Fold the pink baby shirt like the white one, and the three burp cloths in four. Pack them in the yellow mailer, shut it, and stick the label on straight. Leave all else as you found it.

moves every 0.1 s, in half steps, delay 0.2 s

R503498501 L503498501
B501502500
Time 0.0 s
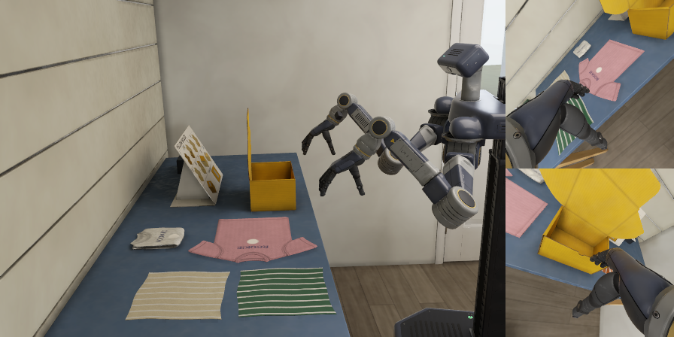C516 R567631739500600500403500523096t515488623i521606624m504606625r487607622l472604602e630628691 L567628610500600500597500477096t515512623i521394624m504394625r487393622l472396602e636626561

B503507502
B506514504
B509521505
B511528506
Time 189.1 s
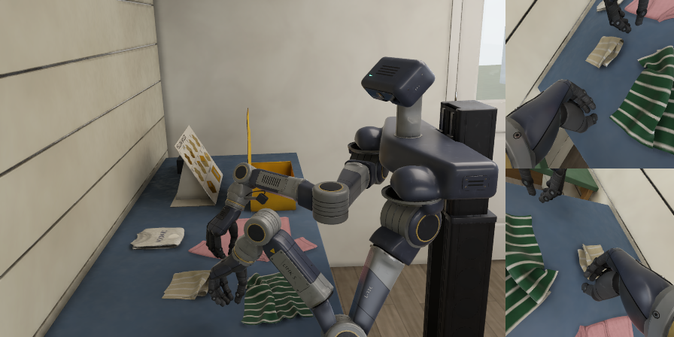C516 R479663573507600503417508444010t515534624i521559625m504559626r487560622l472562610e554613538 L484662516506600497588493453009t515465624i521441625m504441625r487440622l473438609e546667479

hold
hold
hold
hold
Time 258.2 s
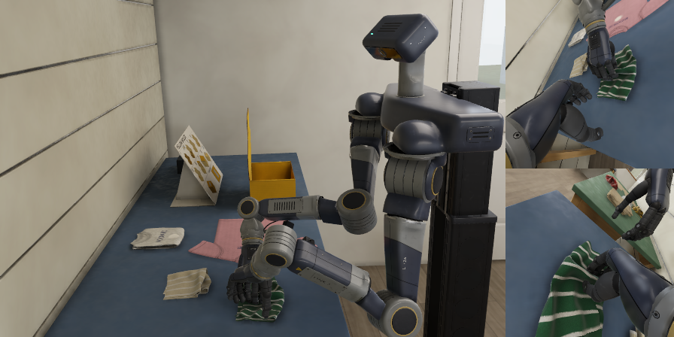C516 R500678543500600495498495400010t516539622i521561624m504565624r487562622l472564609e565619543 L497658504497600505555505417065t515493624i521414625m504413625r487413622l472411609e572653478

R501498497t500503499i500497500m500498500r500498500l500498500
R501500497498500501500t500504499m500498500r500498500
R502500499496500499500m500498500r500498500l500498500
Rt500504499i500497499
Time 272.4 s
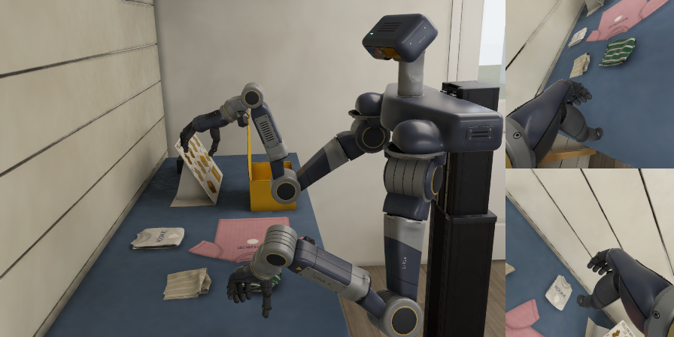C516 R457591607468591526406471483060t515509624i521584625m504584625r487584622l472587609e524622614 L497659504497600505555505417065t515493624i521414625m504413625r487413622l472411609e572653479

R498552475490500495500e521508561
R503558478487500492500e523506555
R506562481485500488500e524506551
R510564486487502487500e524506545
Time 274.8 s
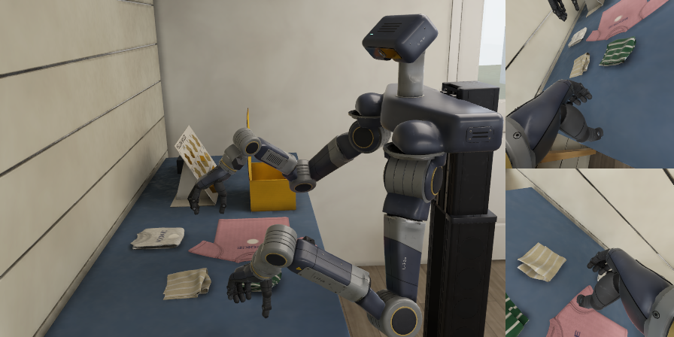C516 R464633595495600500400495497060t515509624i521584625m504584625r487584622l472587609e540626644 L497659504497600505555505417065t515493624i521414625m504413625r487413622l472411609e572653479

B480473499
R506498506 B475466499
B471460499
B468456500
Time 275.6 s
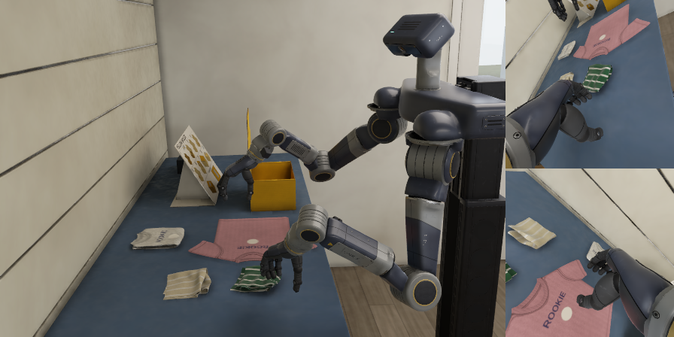C516 R489633628495600500400495497060t515509624i521584625m504584625r487584622l472587609e565626676 L521659536497600505555505417065t515493624i521414625m504413625r487413622l472411609e596653511

B460445499
B460446499
B461448499
B464451499
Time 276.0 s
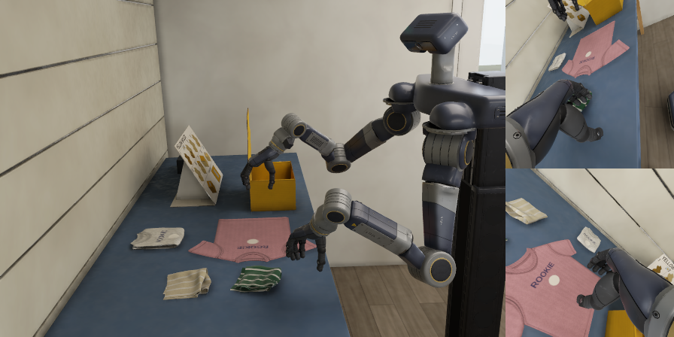C516 R507633653494600500400494498060t515509624i521584625m504584625r487584622l472587609e583626700 L539658561497600504555505417065t515493624i521414625m504413625r487413622l472411609e614653535

B467455499
B471460499
B475465499
B479472500
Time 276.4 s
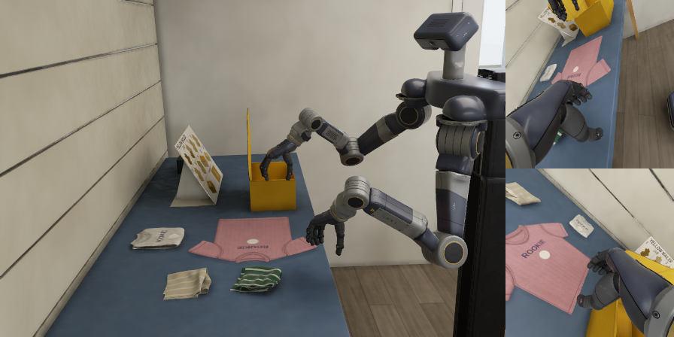C516 R523633673494600500400494498060t515509624i521584625m504584625r487584622l472587609e599626720 L555658581497600504555505416065t515493624i521414625m504413625r487413622l472411609e629653555

B484479500
B490486500
hold
hold
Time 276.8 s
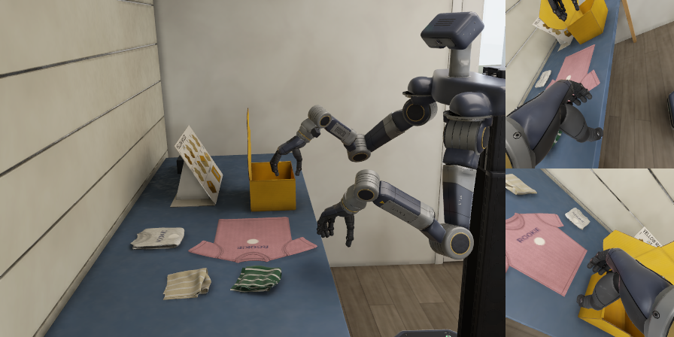C516 R531633683494600500400494498060t515509624i521584625m504584625r487584622l472587609e606626730 L562658591497600504554505416065t515493624i521414625m504413625r487413622l472411609e637653564

hold
hold
hold
hold
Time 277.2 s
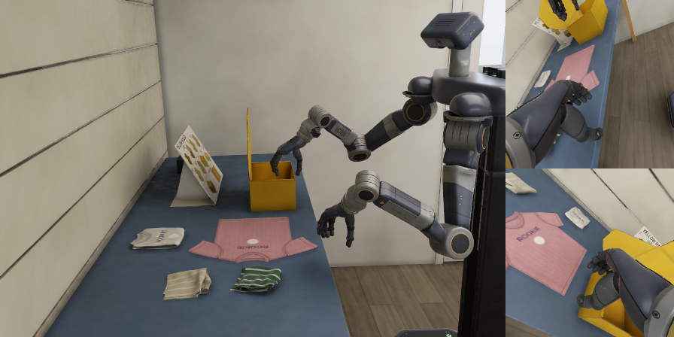C516 R530633682495600500400495498060t515509624i521584625m504584625r487584622l472587609e606626730 L562659590497600505555505416065t515493624i521414625m504413625r487413622l472411609e637653564

hold
hold
hold
hold
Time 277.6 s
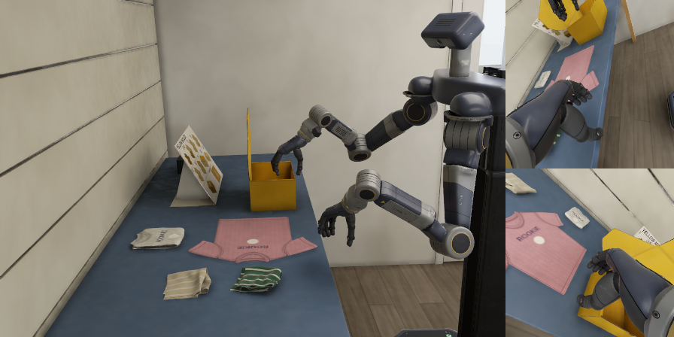C516 R530633683494600500400494498060t515509624i521584625m504584625r487584622l472587609e606626730 L562658591497600504555505416065t515493624i521414625m504413625r487413622l472411609e637653565

R491516499t500498500i500502500m500502500r500503500l501502500 L477498512500486500500
R478536497500502500500 L451500523500474500500
R473544496 L440502529499468498500
R474544498499502498500 L438504530499468498500
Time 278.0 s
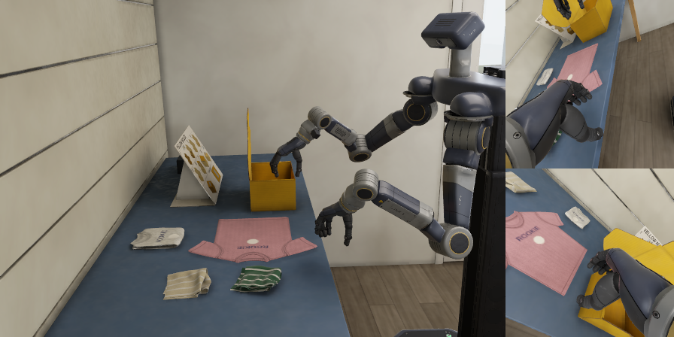C516 R528637682495600500400495499062t515508624i521586625m504585625r487586622l473589609e606627729 L557658593497600504562505422065t515493624i521414625m504413625r487413622l472411609e634652564

R478544497 L440504529498468501500
R480544496 L442504528499468503500
R480544498500502500500 L442506528501468502500
R480546498 L440510529500468500500
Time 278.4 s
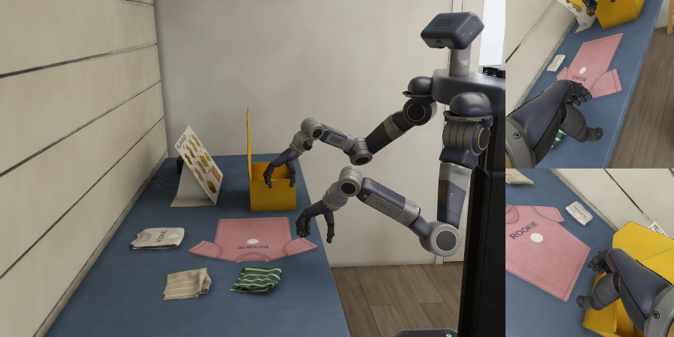C516 R522647681496600500400496499063t515508624i521586625m504586625r487587622l473589609e607629726 L543660599498600503579504439065t515493624i521414625m504413625r487413622l472411609e627650564

R482546498e500504494 L441514527498468501500
R484548497500502500500 L441516527498466501500
R487546498500502500500 L444518528500466500500
R489548498 L446522527500468500500
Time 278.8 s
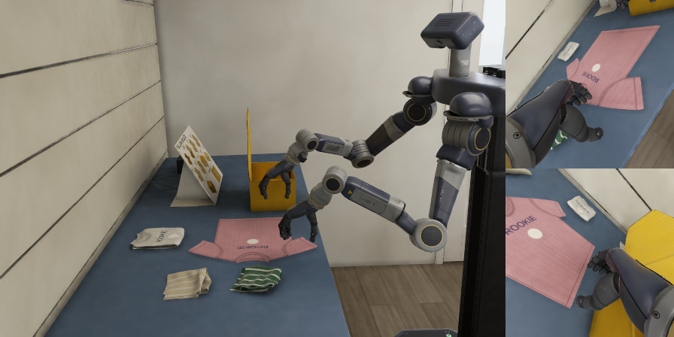C516 R518658681497600500400497501063t515508624i521586625m504586625r487587622l473589609e607631724 L530663605498600501592503460065t515493624i521414625m504413625r487413622l472411609e618647567

R489548499500502500500 L448528526499468503500
R493548498499502498500 L449534524499468503500
R496548499 L455540522500468500500
R496546499 L462542519500470500500
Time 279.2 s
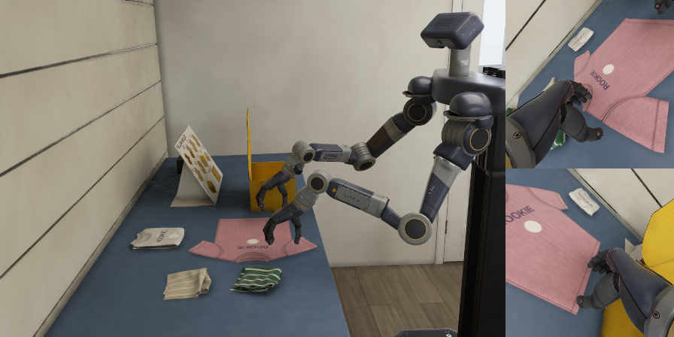C516 R515669681498600500400498502063t515508624i521586625m504586625r487587622l473589609e608634722 L518669611498600500599502483065t515493624i521414625m504413625r487413622l472411609e611644572

R499534498 L481534511499480503500
R502520499 L495522504
R504512499500502500500 L502514499
R502508499 L504510499500500500500
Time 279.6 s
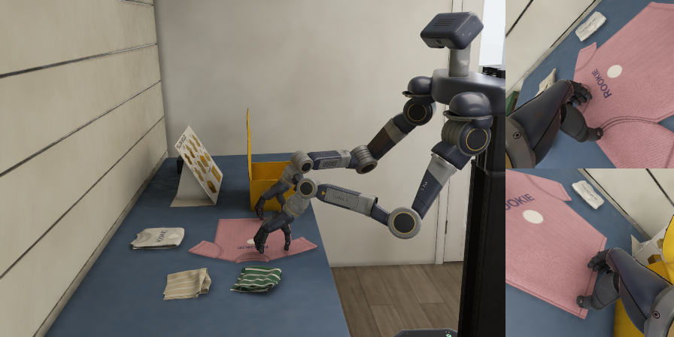C516 R514677681498600500400498502063t515508624i521586625m504586625r487587622l473589609e609636720 L512676614498600500600502498065t515493624i521414625m504413625r487413622l472411609e608643576

hold
Rt500502500i500499500r500496500l500497500 Lt500499500i500501500r500503500l500503500
R500504500t500507500i500496500m500499500r500493500l500493500 L500504500t500494500i500504500m500502500r500506500l500507500
R498502501t501512500i500493500m500497500 L497502499t501488500i500507500m500503500r500506500
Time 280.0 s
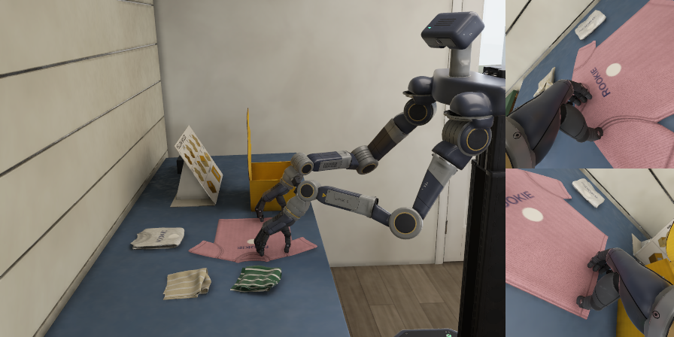C516 R514678680498600500400498503063t515507624i521586625m504586625r487586622l473588609e609636720 L513677614498600500600502498064t515493624i521414625m504413625r487414622l472412609e608643576

R496502501t501515499i500492500m500496500 L496502499t501485499i500508500m500504499
Rt501513499i500493500m500495500r500497500l499498500 L496502499t501486499i500507500m500505500r500504500l500503500
R496502501501500502500t500511499i500493500m500494500r500495500l500496500 L497502499t500489499i500507500m500506500r500505500l500504500
R496502501t500508499i500494500m500494500r500493500l500494500 L497502499t500492499i500506499m500506500r500506500l500506500
